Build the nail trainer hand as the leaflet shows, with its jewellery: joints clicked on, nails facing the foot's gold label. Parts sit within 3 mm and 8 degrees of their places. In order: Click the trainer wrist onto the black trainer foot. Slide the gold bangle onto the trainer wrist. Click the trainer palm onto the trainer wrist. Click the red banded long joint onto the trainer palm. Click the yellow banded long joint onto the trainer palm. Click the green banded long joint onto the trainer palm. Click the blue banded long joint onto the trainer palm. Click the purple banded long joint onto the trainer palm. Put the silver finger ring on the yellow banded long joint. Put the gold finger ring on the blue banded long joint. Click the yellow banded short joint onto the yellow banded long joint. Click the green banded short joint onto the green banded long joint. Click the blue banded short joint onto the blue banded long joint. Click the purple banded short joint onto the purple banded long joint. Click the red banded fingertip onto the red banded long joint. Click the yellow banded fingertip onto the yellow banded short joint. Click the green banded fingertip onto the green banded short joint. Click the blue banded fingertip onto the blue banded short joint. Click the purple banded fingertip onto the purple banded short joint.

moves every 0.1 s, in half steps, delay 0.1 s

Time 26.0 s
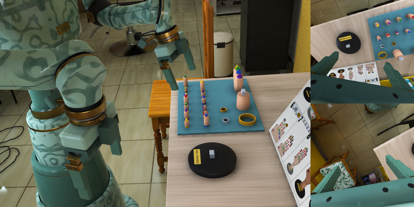C531 R465607366501600500536499593110e394537362 L511619472529595491553491584110e446576529

L560484460498534454500e515498517
L561478457500540448500e515498519
L556470451503546445500e515498519
L548462446505552441500e517496520
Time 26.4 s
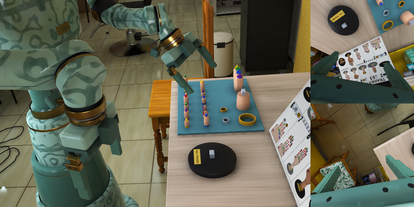C531 R465608366500600500536499593110e394537362 L525616463557580479568469567110e450575532

L539458440508556437500e517496520
L523456436512560435500e517494520
L505458432514566432500e518494522
L484462430516570431500e518494522
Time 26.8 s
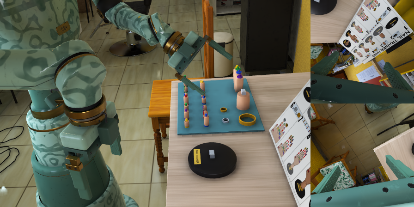C531 R465607366501600500536500593110e394537362 L532607450573551454567433532110e454574535

L462468432521572431500e520494521
L446474435524574429500e524490521
L439484444529578424500e532482519
L441496456535582419500
